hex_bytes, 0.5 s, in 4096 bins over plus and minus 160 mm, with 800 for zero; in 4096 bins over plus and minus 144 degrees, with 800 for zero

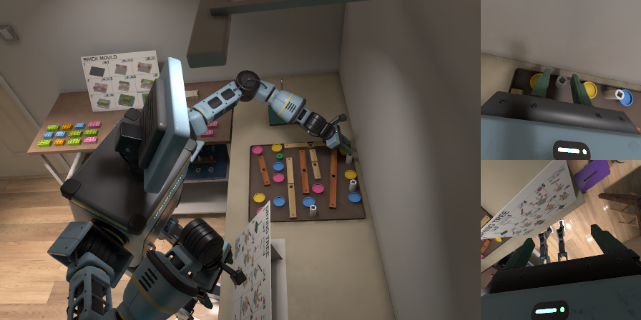R -163 871 367, 0 100 0, -40 0 -92, 110. L 313 1177 1056, 70 72 -2, -4 2 -100, 40. Base. Camera 1274, -9 75 66, 99 12 0

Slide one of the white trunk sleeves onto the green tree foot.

80080080080080080000080888083F7FC806807A33800800800
